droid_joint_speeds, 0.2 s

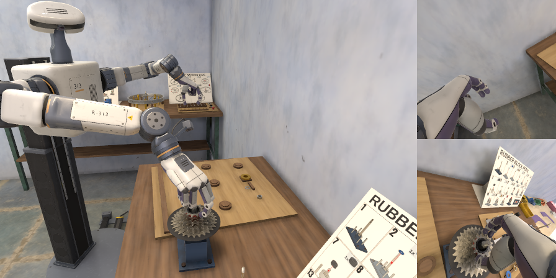R joints 106 52 -117 84 68 -57 68, 675 -378 149, 0 2 -100, 90 -43 -1, 48, tips 15 16 124, 23 78 125, 6 78 125, -10 41 62, -22 39 57. L joints 97 79 -83 129 63 -92 77, 467 361 237, 1 -1 -100, -86 -50 -1, 55, tips 15 -12 124, 24 -82 125, 7 -82 125, -10 -40 66, -21 -39 59. Torso joints 681. Base. Camera 814 -871 526, -19 91 -36, 98 20 0

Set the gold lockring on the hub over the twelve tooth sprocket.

[0.01, 0.00, 0.01, 0.00, 0.01, -0.01, -0.01, 0.51, 0.000, 0.000, 0.000, 0.000, 0.000, 0.000, 0.000, 0.000, 0.000, 0.000, 0.000, 0.006, 0.005, 0.000, 0.009, 0.00, 0.00, 0.00, 0.00, 0.00, 0.00, 0.00, 0.42, 0.000, 0.000, 0.000, 0.000, 0.000, 0.000, 0.000, 0.000, 0.000, 0.000, 0.000, 0.000, 0.000, 0.000, 0.000, 0.000, 0.000, 0.000, 0.00]
